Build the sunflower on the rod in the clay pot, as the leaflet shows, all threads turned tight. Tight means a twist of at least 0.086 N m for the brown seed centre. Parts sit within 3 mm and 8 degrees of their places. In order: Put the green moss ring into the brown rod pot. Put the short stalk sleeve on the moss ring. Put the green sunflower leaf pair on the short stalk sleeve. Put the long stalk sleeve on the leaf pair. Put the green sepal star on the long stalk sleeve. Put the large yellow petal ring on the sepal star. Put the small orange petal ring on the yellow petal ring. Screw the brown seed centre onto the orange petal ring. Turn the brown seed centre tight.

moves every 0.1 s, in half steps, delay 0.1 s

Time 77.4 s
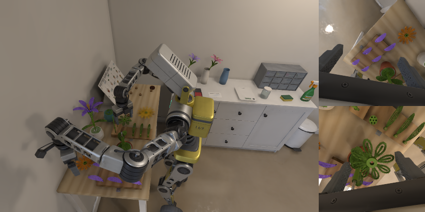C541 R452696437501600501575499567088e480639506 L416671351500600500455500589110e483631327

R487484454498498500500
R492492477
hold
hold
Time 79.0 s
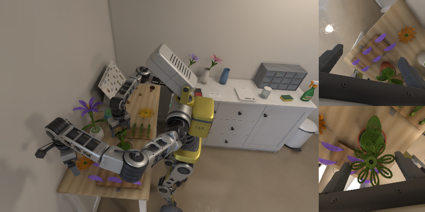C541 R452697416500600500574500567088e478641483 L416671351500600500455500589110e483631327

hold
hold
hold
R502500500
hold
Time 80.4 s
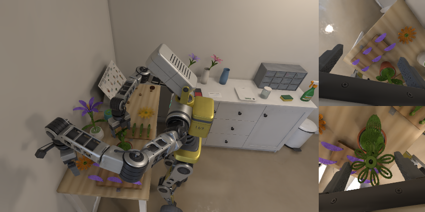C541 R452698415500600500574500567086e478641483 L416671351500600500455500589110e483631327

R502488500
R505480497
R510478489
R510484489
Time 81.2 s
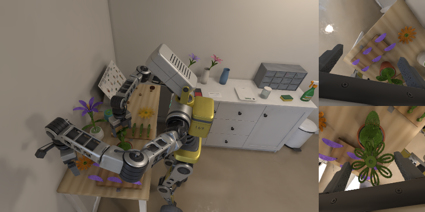C541 R454693414500600500574500567085e479639482 L416671351500600500455500589110e483631327

R505510495
R502512500
R499512502
R498510500
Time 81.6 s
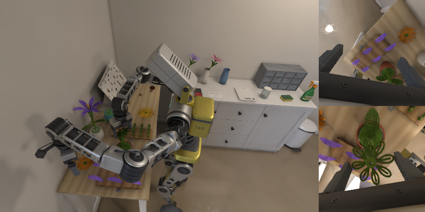C541 R455696413500600500574500567086e478639481 L416671351500600500455500589110e483631327

R500506500
hold
hold
R500498500
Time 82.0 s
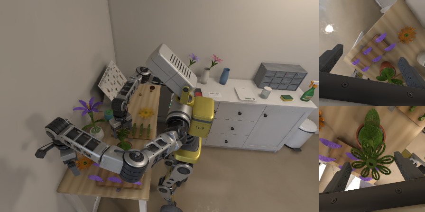C541 R455697413500600500574500567085e478640482 L416671351500600500455500589110e483631327

R500496500
R498496500497500503500
R495496503495500505500
R493498506493500506500
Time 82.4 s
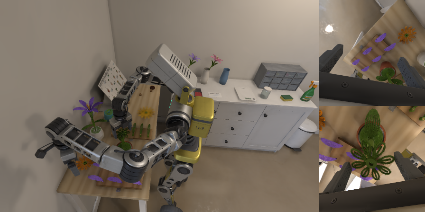C541 R454696413499600498574502567085e478640482 L416671351500600500455500589110e483631327

R493498506492500508500
R493500506492500508500
R495502505493500506500
R495502503495500503500
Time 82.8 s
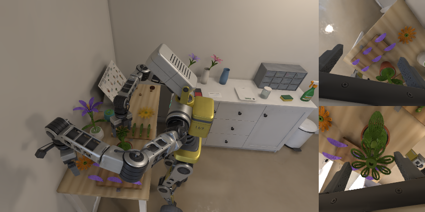C541 R453696415494600493574510567085e478639487 L416671351500600500455500589110e483631327

R496502501497500503500
hold
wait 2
R502500501
hold
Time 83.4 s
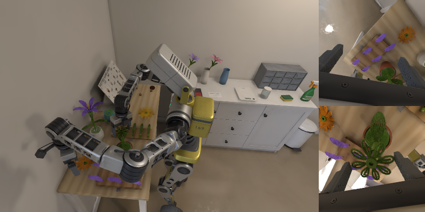C541 R452696415492599491574512567085e478640489 L416671351500600500455500589110e483631327

hold
R500502500
R500504500
R500506500
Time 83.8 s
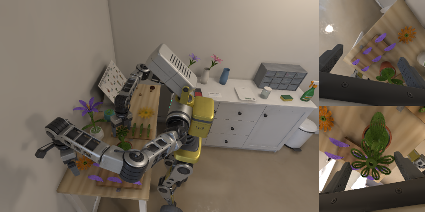C541 R453696415492599491574512567085e478639489 L416671351500600500455500589110e483631327

R500508500
R500508500
hold
hold
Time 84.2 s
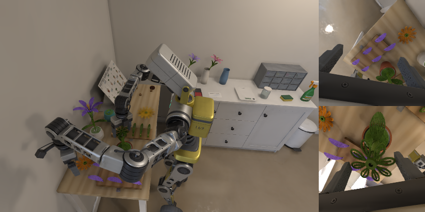C541 R453698415492599491574512567086e478640489 L416671351500600500455500589110e483631327

hold
hold
R500500498
hold
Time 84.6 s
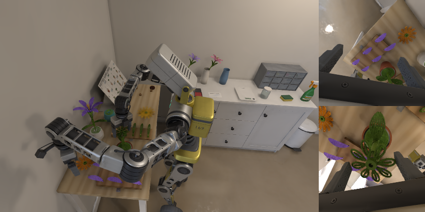C541 R453698415492599491574512567086e478640489 L416671351500600500455500589110e483631327

R498502499
hold
R500504500
R500504500
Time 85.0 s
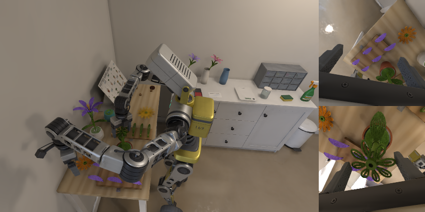C541 R452698415492599491574512567085e478640489 L416671351500600500455500589110e483631327

R500504500
hold
hold
hold
R500502500499500502500
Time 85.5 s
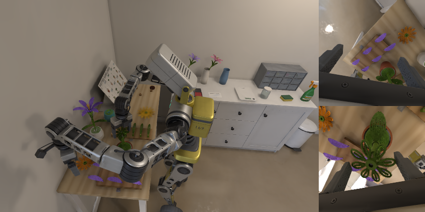C541 R452699415492599491574512567085e478641489 L416671351500600500455500589110e483631327

R500504500495500505500
R500508500495500505500
R500512500495500505500
R500516500
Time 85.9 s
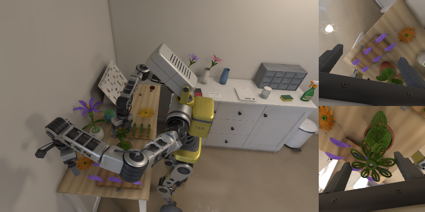C541 R452700415489599488573517566085e478641491 L416671351500600500455500589110e483631327

R500520500
R500524500
R500524500
R502520501
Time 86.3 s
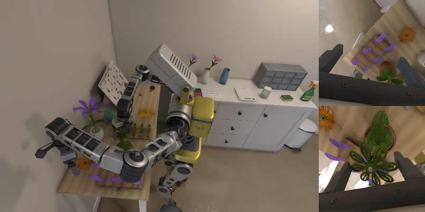C541 R452704415487598487573518566086e477643491 L416671351500600500455500589110e483631327

R502516501
R500512502
hold
hold
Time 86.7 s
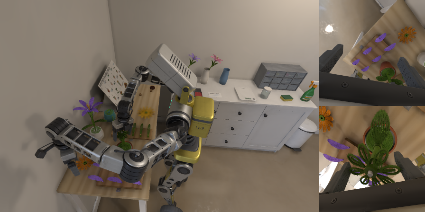C541 R452707414487598486573519566086e477644491 L416671351500600500455500589110e483631327

R502502501
R502502501500500500524
hold
hold
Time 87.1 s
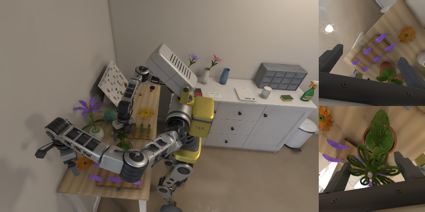C541 R452707415487598487573518566100e477644491 L416671351500600500455500589110e483631327

hold
hold
hold
hold
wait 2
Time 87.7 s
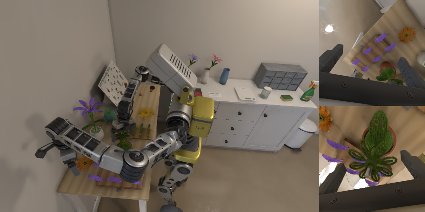C541 R452707415487598487573518566110e477644492 L416671351500600500455500589110e483631327

hold
R500482500502500500500
R500466502503500497500
R502464508
R503472522501500498500
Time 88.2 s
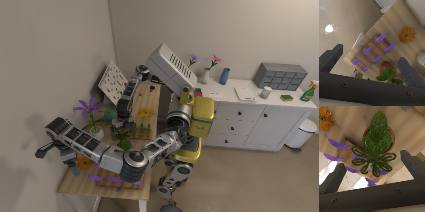C541 R452703415489599488573516566110e477643491 L416671351500600500455500589110e483631327

R504472550501502498500
R509470578503502495500
R514472598
R517478605501502496500
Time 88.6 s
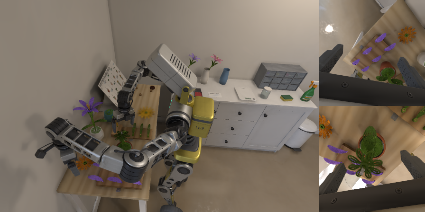C541 R454697427491599489574514566110e479639500 L416671351500600500455500589110e483631327

R520492606503500495500
R520508608503498497500e537502592
R524522607503496497500e543508592
R526530605503494497500
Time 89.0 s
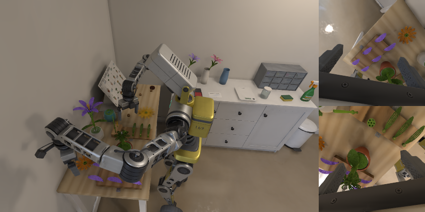C541 R459697453493599491574512567110e488639526 L416671351500600500455500589110e483631327

R527540601505492497500
R528546598505492497500
R526550597503490497500
R523552595503490497500
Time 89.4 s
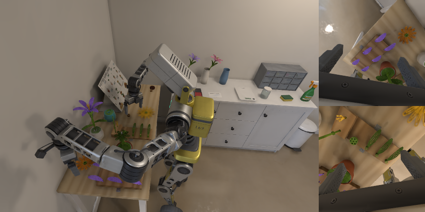C541 R464705472495600493570509571110e496644539 L416671351500600500455500589110e483631327

R523558593505490497500e561530557
R520562590506490499500e561526549
R517566586504488499500
R515568585504488499500
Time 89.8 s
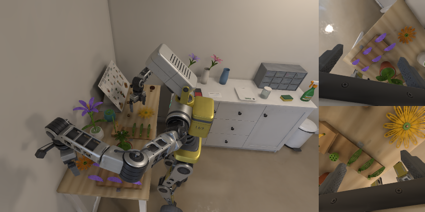C541 R469717492497600495564506576110e510651552 L416671351500600500455500589110e483631327

R512572583504488499500
R512574582504486499500
R511576578505486497500
R511572569505486497500
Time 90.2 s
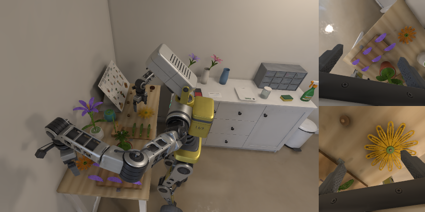C541 R471733510498600497556503583110e522658559 L416671351500600500455500589110e483631327

R506558550504488499500
R504540532502490500500
R502520516502494500500
hold
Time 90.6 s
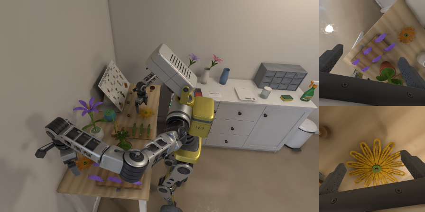C541 R473744519500600499549500587110e526663560 L416671351500600500455500589110e483631327

hold
hold
hold
R490512502
R481526507e480504493
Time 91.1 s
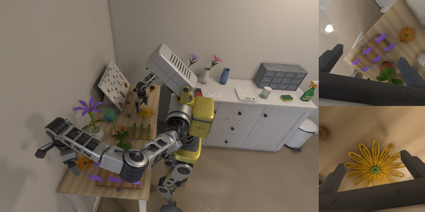C541 R473745520500600500549500587110e526663561 L416671351500600500455500589110e483631327

R485532508e480502493
R493530504e488510495
R498518500e493506498
R498506500e498504499
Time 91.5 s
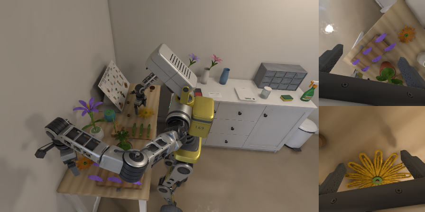C541 R470751521500600500549500587110e523664559 L416671351500600500455500589110e483631327

Re500500500
hold
hold
R500500500500500500497
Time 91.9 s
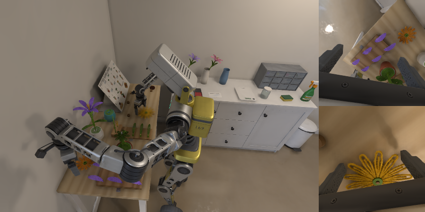C541 R470751521500600500549500587110e522665559 L416671351500600500455500589110e483631327

R500500500500500500496
hold
R500500500500500500497
hold
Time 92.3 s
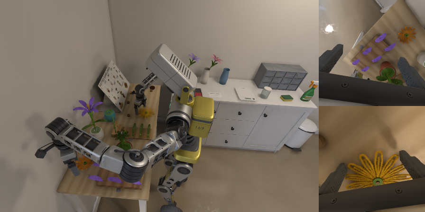C541 R470751521500600500549500587103e522665559 L416671351500600500455500589110e483631327

R500500500500500500497
hold
R500500500500500500497
hold
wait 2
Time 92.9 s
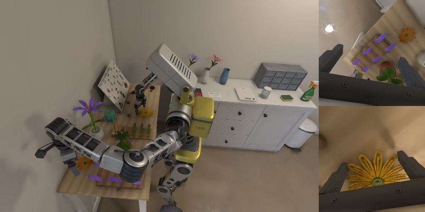C541 R470751521500600500549500587098e522665559 L416671351500600500455500589110e483631327

R500500500500500500497
R500500500500500500496
R500500500500500500508
hold
R500500500500500500508
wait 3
R500482500500500500508
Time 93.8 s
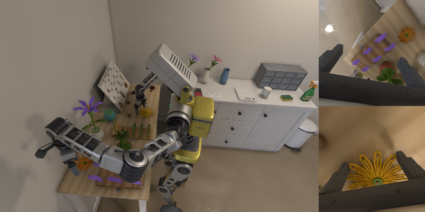C541 R470751521500600500549500587094e522665559 L416671351500600500455500589110e483631327

R500462498
R496436483500504500500
R493422463500508500500
R488416443500506500508
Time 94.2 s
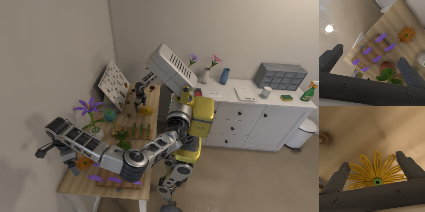C541 R470744520500600500550500587093e524662560 L416671351500600500455500589110e483631327

R483420432
R481424424502498500500
R480428420502496501500e440462465
R480432416500496502508
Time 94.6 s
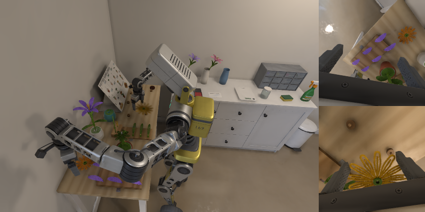C541 R466726506499600501552500585092e516656556 L416671351500600500455500589110e483631327

R480434416
R477434415498498500500
R477434415500496500500
R477434415500498500508
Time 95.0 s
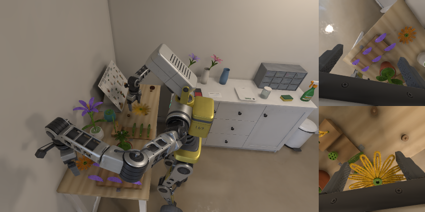C541 R462712488498600501550500586090e503648547 L416671351500600500455500589110e483631327

R477436415
R475440414498504499500e454462429
R472446410497508497500e456464422
R470458404497514497508
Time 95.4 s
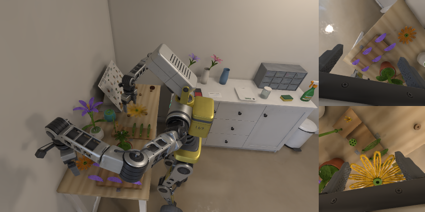C541 R457698469499600501550500586089e492641532 L416671351500600500455500589110e483631327

R469472400498520499500
R468484397498522500500
R468494397500524502500
R471500398500526502508
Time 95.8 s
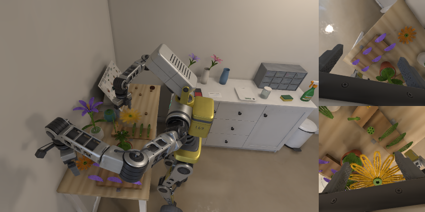C541 R450691448501600500561500579088e483637513 L416671351500600500455500589110e483631327

R473502406500524502500
R478504427500520502500
R484504450500514502500
R492502477
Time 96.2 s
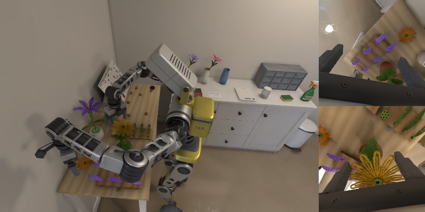C541 R445691428501600501574499567087e479637492 L416671351500600500455500589110e483631327

R497500495498502500508
hold
hold
R500512500
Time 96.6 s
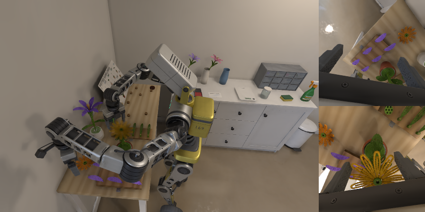C541 R444691425500600500576500565085e479638489 L416671351500600500455500589110e483631327

R500522500
R498522500
R498516500
hold
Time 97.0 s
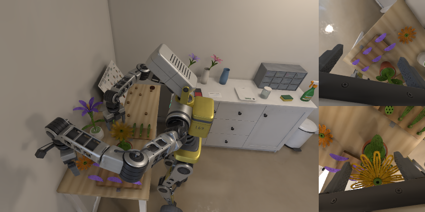C541 R444695425500600500576500565085e478639489 L416671351500600500455500589110e483631327

hold
hold
R500500500500500500525
hold
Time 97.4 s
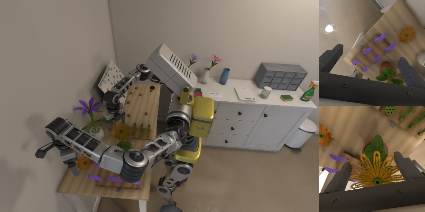C541 R444696425500600500576500565085e478640489 L416671351500600500455500589110e483631327

hold
hold
hold
hold
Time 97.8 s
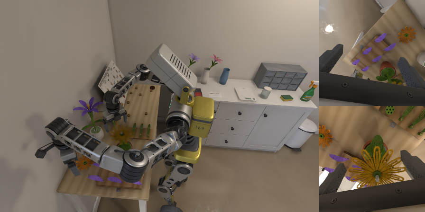C541 R444696425500600500576500565110e478640489 L416671351500600500455500589110e483631327

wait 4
R500488500 L497502505
R501478504 L495506514
R503478522 L488522528501502498500e482506511
R507482544502498501500 L481542542501504498500e472518513
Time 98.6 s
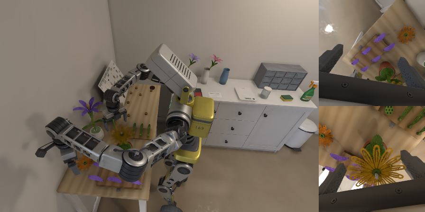C541 R444693426500600500576500565110e478639489 L416672353500600500455500589110e482631327

R508482568e511478563 L476564553501508498500e466516521
R511480588e518478582 L473578558500512498500e463520524
R512480598500498500500 L475584556500514498500e461530524
R510484600 L476588553502516500500e463528526
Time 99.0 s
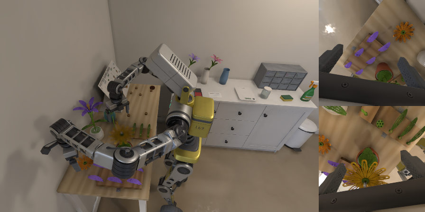C541 R446689442499600501575500566110e481635502 L410686365502600500461501592110e475634332

R508490599 L476592551502520500500e464526529
R506496601502500500500 L475592549500520500500
R504502602 L473590550500518502500
R504504600500502498500 L473590550500516502500
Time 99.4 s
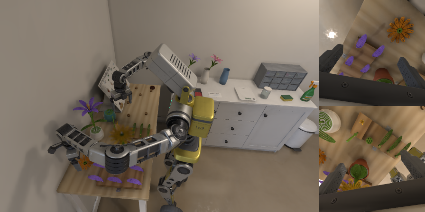C541 R447687463499600501575500566110e487634521 L405706376503600500475501597110e466641338

R505504596 L469588551500512502500
R505506589500502498500 L463584552500510502500
R505506569 L456580554500504502500
R503504547 L452578555500498502500
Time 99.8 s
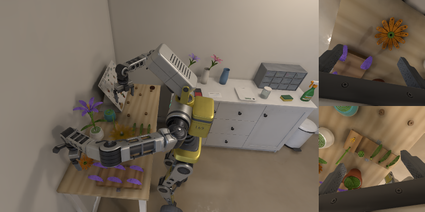C541 R449688483500600500576500565110e496637536 L398725387502600500483500599110e458649349

R501500522 L453576551501496504500
R500500508 L456570546499498504500
L468556530499502504500
L481542517500504502500
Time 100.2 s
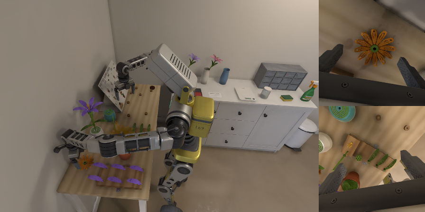C541 R449688488500600500576500565110e499638540 L388741397501600500482500598110e451661367

L491522504500504502500
hold
hold
hold
